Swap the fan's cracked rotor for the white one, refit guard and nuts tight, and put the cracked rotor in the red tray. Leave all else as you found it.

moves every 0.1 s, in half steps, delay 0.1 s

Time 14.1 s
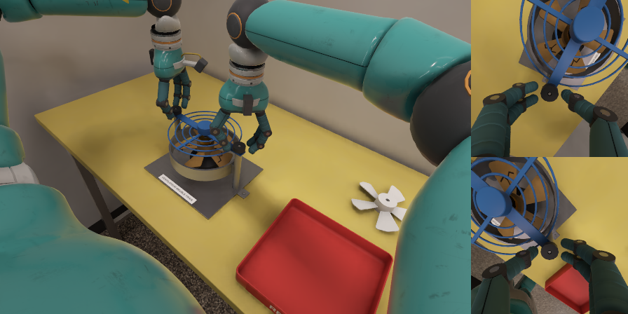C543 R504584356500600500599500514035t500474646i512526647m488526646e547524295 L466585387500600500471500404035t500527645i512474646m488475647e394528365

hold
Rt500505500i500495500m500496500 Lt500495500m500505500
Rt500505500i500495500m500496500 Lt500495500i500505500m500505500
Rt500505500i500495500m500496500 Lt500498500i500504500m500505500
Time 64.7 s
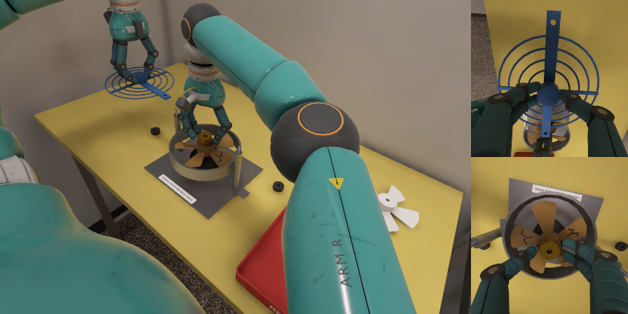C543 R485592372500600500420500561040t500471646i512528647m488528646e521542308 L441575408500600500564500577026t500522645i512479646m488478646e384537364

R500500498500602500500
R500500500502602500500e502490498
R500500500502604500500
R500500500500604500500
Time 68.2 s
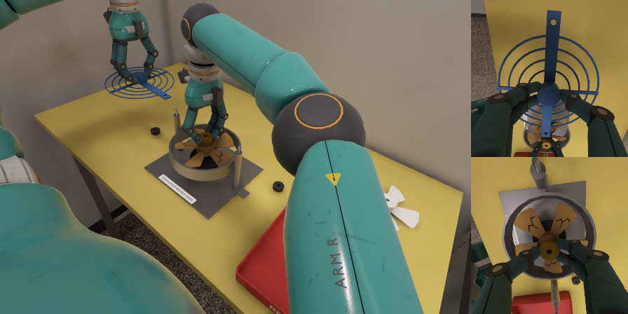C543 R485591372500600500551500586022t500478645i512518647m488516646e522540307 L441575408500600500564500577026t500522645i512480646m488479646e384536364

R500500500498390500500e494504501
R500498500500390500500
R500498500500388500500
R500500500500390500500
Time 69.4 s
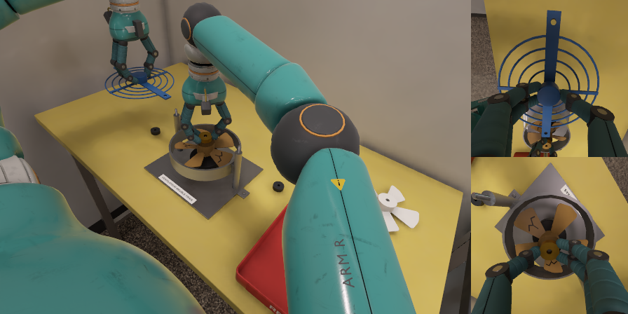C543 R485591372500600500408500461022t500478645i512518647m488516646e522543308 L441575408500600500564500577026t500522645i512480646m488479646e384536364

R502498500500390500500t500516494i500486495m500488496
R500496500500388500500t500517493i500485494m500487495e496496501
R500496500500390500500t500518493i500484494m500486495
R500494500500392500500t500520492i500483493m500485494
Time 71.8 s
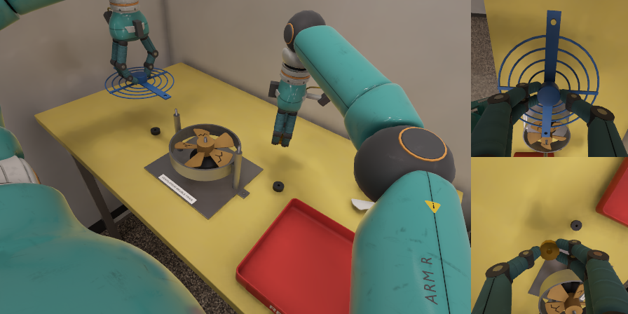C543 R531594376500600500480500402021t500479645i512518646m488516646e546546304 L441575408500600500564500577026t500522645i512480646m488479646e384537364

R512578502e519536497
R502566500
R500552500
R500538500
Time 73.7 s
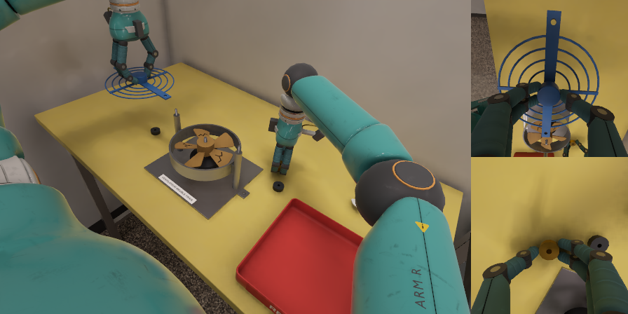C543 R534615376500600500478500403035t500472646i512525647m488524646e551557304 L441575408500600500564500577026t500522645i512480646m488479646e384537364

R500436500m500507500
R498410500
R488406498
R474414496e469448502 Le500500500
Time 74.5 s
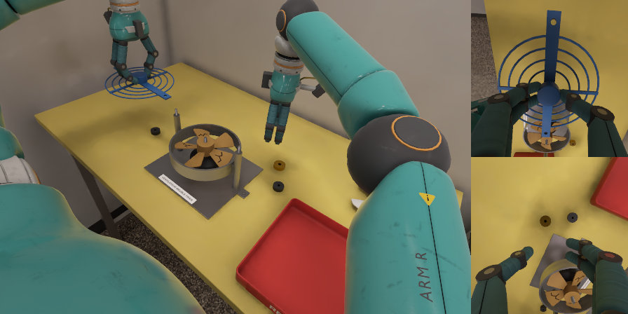C543 R523586376500600500478500403050t500466646i512534646m488533646e542542304 L441575408500600500564500577026t500522645i512480646m488479646e384537364

R408486493
R406494493
R406502493
R410510493
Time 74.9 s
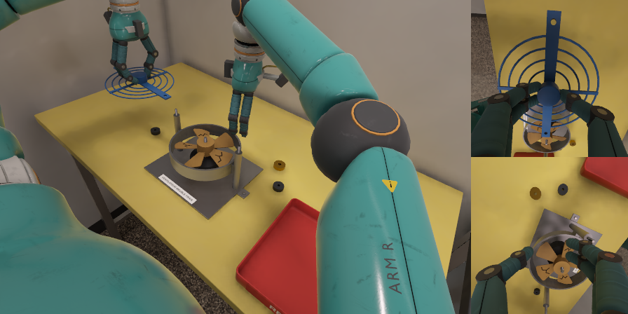C543 R501582374500600500478500403050t500466646i512534646m488533646e527540307 L441575408500600500564500577026t500522645i512480646m488479646e384537364

R424532493e461508504
R440550495
R466552497
R490544499
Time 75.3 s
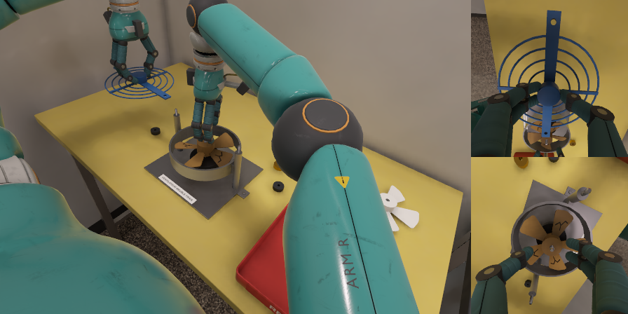C543 R485590372500600500478500403050t500466646i512534646m488533646e521543308 L441575408500600500564500577026t500522645i512480646m488479646e384536364

R502528500
R502516500
R500508500
R500504500
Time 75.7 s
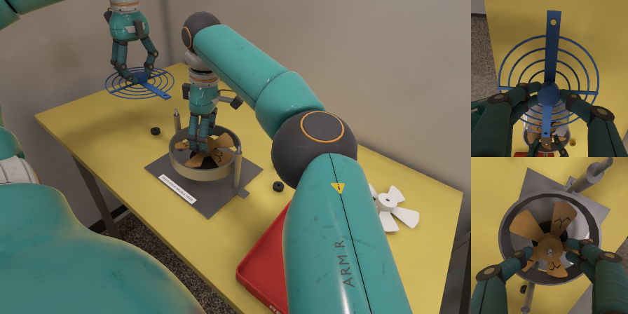C543 R485595372500600500477500403050t500466646i512534646m488533646e523546308 L441575408500600500564500577026t500522645i512480646m488479646e384537364

hold
hold
Rt500504500i500496500m500496500
Rt500505500i500495500
R502500500t500505500m500496500
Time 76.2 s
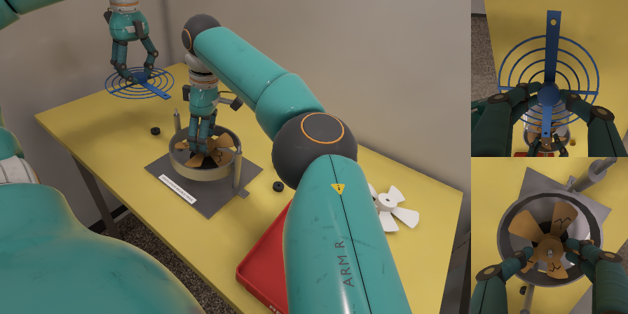C543 R485596372500600500478500403047t500467646i512532647m488531646e523546308 L441575408500600500564500577026t500522645i512480646m488479646e384537364

Rt500505500i500495500m500496500
Rt500505500i500495500m500496500
Rt500505500i500495500m500496500
Rt500505500i500495500m500496500
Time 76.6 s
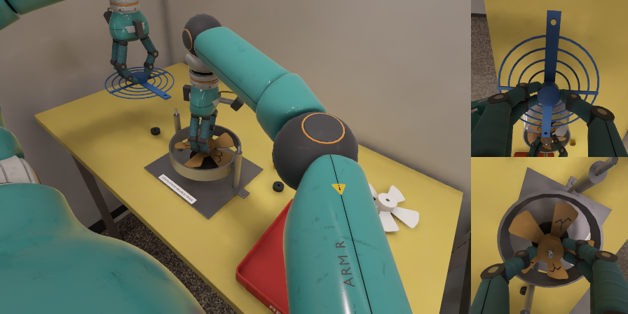C543 R485596372500600500478500403038t500473646i512527647m488528646e523546308 L441575408500600500564500577026t500522645i512480646m488479646e384537364

Rt500501500i500499500m500501500
Rt500508498i500494499m500495499
Rt500517494i500488496m500488497
R500498500t500523491i500483494m500483495
R500488500m500483495
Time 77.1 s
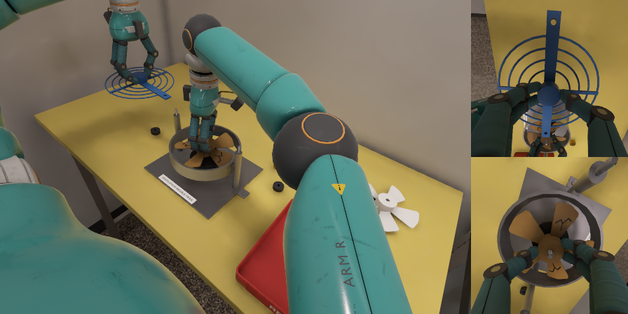C543 R485596373500600500478500403033t500476646i512525647m488526646e523546308 L441575408500600500564500577026t500522645i512480646m488479646e384537364

R500476500i500483495m500482495
R500454498
R500434498
R500424500i500484495
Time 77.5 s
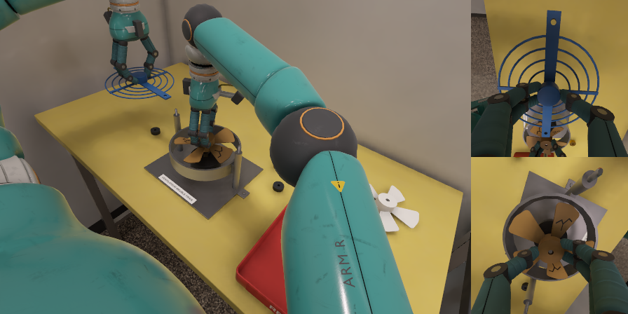C543 R485588372500600500478500403031t500477645i512524646m488526646e520541307 L441575408500600500564500577026t500522645i512480646m488479646e384536364

R503424496
R517430478
R538440459e579460483
R557462444e614470478
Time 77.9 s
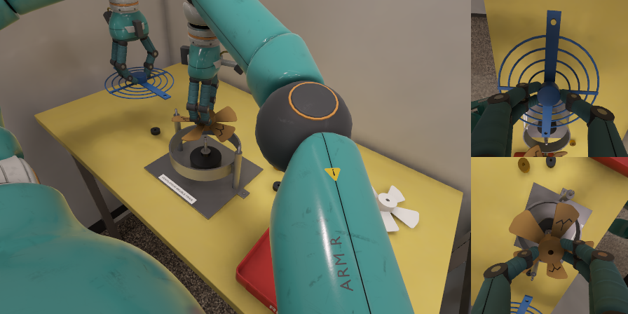C543 R488572369500600500478500403031t500477645i512524646m488526646e524533305 L441575408500600500564500577026t500522645i512480646m488479646e384537364

R564484434e621486475
R565498429e618490465
R567504429e610486453
R567508427e598492453
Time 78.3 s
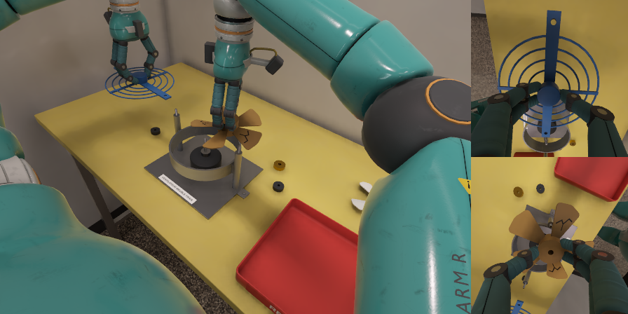C543 R502569355500600501478501403031t500477645i512524646m488526646e550529297 L441575408500600500564500577026t500522645i512480646m488479646e384537364

R567510427e592500449
R567508427
R567508427
R567508429
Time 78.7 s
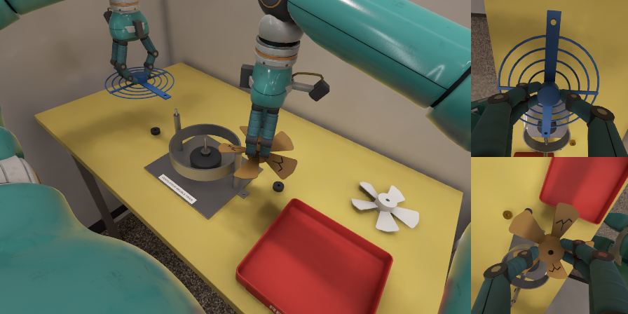C543 R517571339500600501478501403031t500477645i512524646m488526646e570530285 L441575408500600500564500577026t500522645i512480646m488479646e384537364

R567508429e568508433
R567514429e565512429
R565522431e561518426
R560538436e555526429
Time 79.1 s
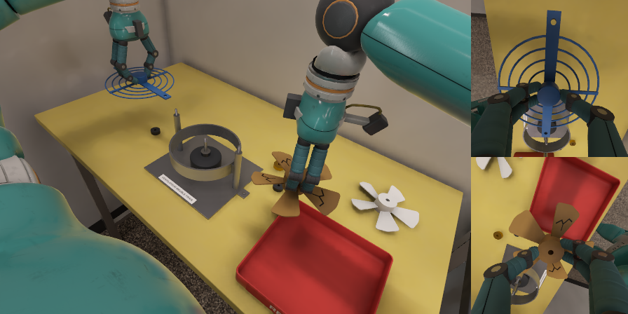C543 R531574323500600501477501403031t500477645i512524646m488526646e585533269 L441575408500600500564500577026t500522645i512480646m488479646e384537364

R553554443e548530432
R541570455e538538447
R529578470e528538462
R517576482
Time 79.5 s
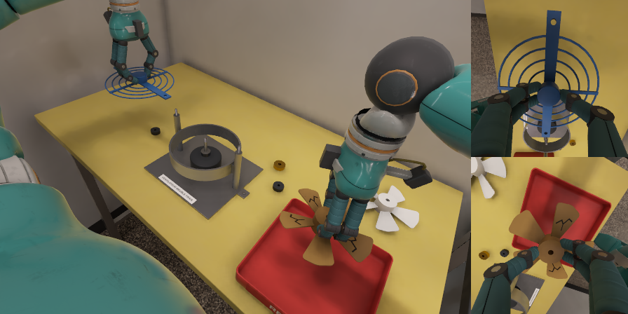C543 R542587311500600500478500403031t500477645i512524646m488526646e593541257 L441575408500600500564500577026t500522645i512480646m488479646e384537364

R507560491
R503542496
R502524500
R500510500
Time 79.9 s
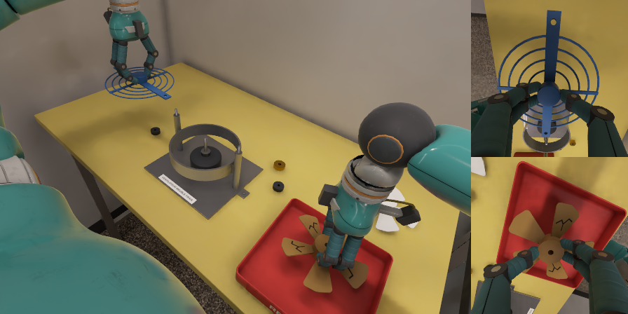C543 R544599310500600500478500403031t500477645i512524646m488526646e595547255 L441575408500600500564500577026t500522645i512480646m488479646e384537364

R500504500
hold
hold
R500498500
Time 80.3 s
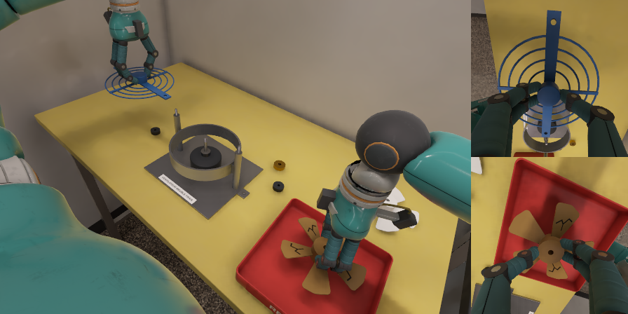C543 R544600310500600500478500403031t500477645i512524646m488526646e595547255 L441575408500600500564500577026t500522645i512480646m488479646e384537364

hold
R500502500
R500524500
R500548500
R500550500
R500538500
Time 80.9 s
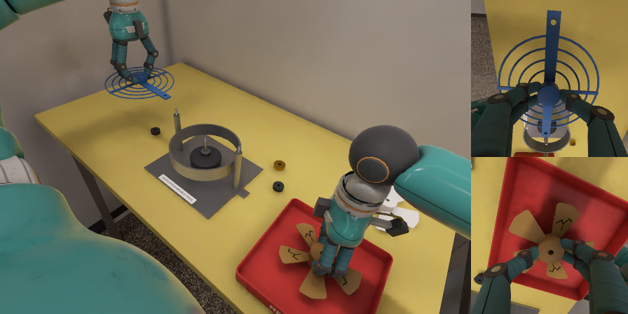C543 R544608310500600500477500403031t500477645i512524646m488526646e596551256 L441575408500600500564500577026t500522645i512480646m488479646e384537364

R498522498
hold
R500502500
hold
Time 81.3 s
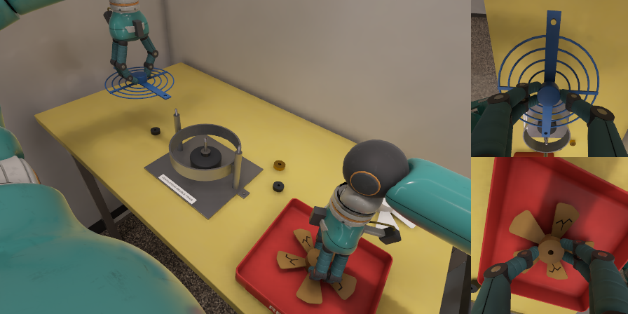C543 R544610310500600500478500403031t500477645i512523646m488526646e596553256 L441575408500600500564500577026t500522645i512480646m488479646e384537364

hold
R500500500
hold
hold
hold
R500500500
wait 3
Rm500482494
Rt500511497i500492498m500490498
Rt500501500i500499500m500499500
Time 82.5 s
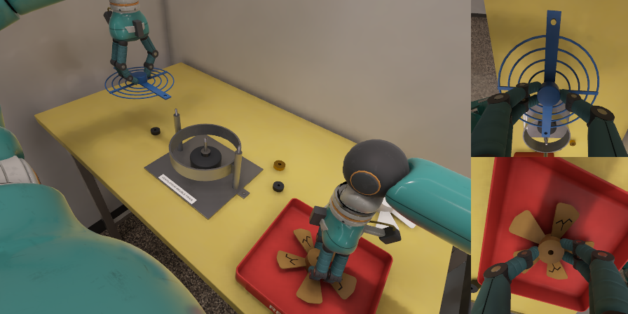C543 R544610310500600500478500403031t500477645i512524646m488526646e596553256 L441575408500600500564500577026t500522645i512480646m488479646e384537364

Rt500499500i500501500m500502500
Rt500498500i500503500m500503500
R500490500t500497500i500504500m500504500
R500474500t500491500i500508500m500507500
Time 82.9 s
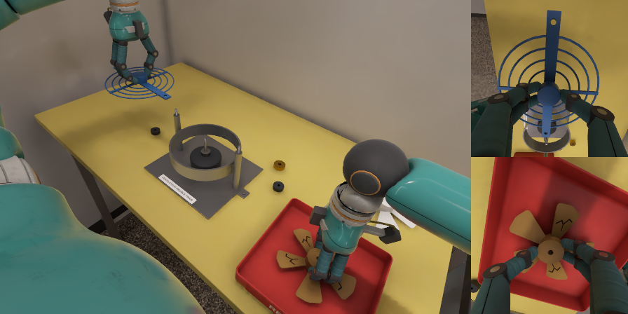C543 R544610310500600500478500403036t500474646i512526647m488528646e596553256 L441575408500600500564500577026t500522645i512480646m488479646e384537364

R513458510500504500500m500505500
R537446526500510500500m500503500
R558450543500518500500
R575470555500524500500
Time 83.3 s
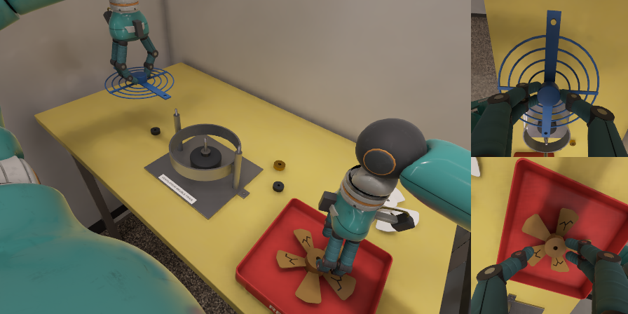C543 R547602312500600500474500403050t500466646i512532647m488533646e596549255 L441575408500600500564500577026t500522645i512480646m488479646e384537364

R584486563500526500500e494496511
R586496563500528500500e493498517
R584498563500528498500e491502523
R584500565500526498500e488504531
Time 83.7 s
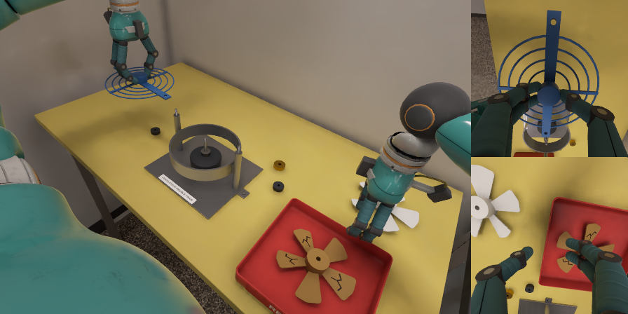C543 R565597325499600500456499410051t500465646i512533647m488533646e595548257 L441575408500600500564500577026t500522645i512480646m488479646e384537364

R584502563500526498500e485502534
R584502563502526498500
R575504555502524498500
R560504545500520498500
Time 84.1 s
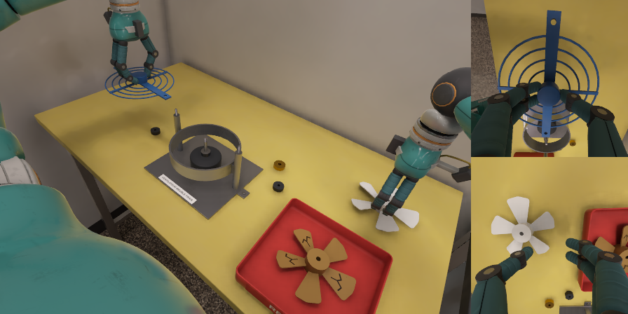C543 R586597341499600500437499423051t500465646i512533647m488533646e590550268 L441575408500600500564500577026t500522645i512480646m488479646e384537364

R542506532500514498500
R523508520502508498500
R511508508
R504504503
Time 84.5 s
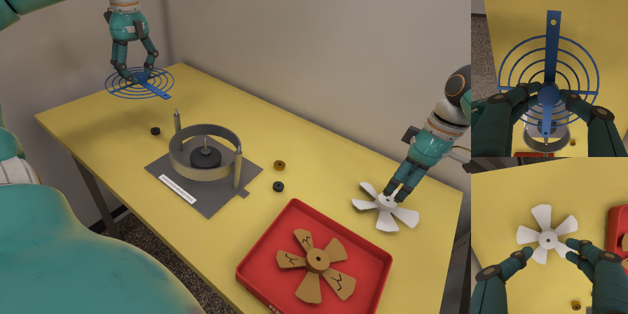C543 R593599347500600500430499429051t500465646i512533647m488533646e587550273 L441575408500600500564500577026t500522645i512480646m488479646e384537364

hold
R500500502
hold
hold
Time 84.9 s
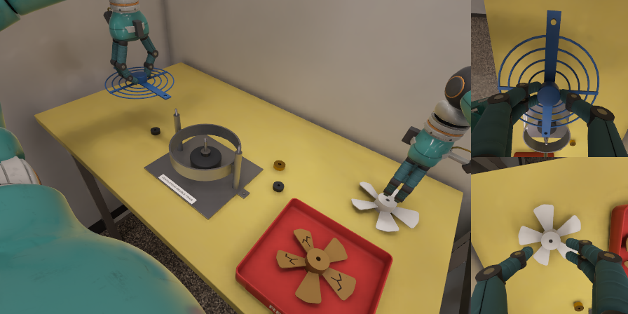C543 R594599347500600500430500429051t500465646i512533647m488533646e587551273 L441575408500600500564500577026t500522645i512480646m488479646e384537364

hold
R498514500
R496530501498502500500
R498544502
R500548502500500500500
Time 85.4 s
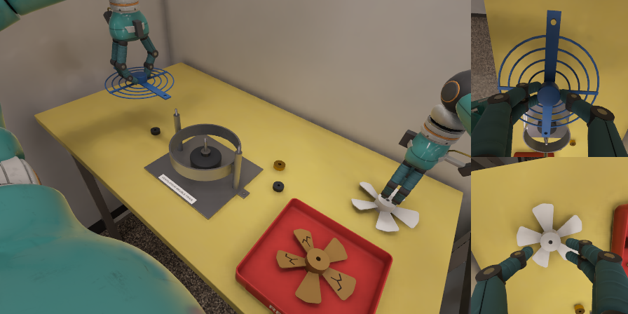C543 R593604347500600499429500429051t500465646i512533647m488533646e587554274 L441575408500600500564500577026t500522645i512480646m488479646e384537364

R500538500
R500520500
R500510500
hold
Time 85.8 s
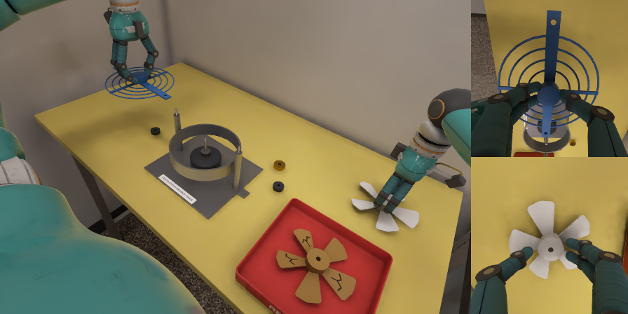C543 R593610348500600500430500429051t500465646i512533647m488533646e588557273 L441575408500600500564500577026t500522645i512480646m488479646e384537364

hold
hold
R500500498t500505500i500495500m500495500
R500502498
R500504498t500505500i500495500m500495500
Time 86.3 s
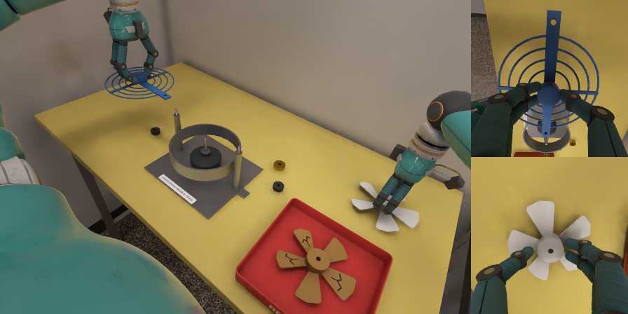C543 R593611347500600500430500429045t500468646i512530647m488530647e588557273 L441575408500600500564500577026t500522645i512480646m488479646e384537364

Rt500505500i500495500m500495500e500496498
Rt500505500i500495500m500495500
Rt500506500i500495500m500495500
Rt500506500i500495500m500495500
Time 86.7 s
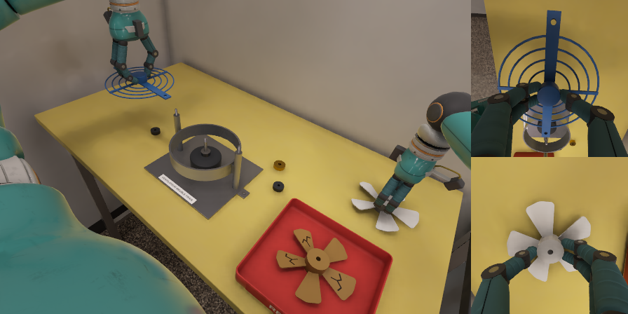C543 R593611347500600500430500429035t500474646i512525647m488526647e588556273 L441575408500600500564500577026t500522645i512480646m488479646e384537364

Rt500500499i500499500m500501500
Rt500508497i500494498m500494498
R500496500t500517494i500488496m500487496
R500472500t500523491i500484494m500482494
R498442500t500522492i500484495
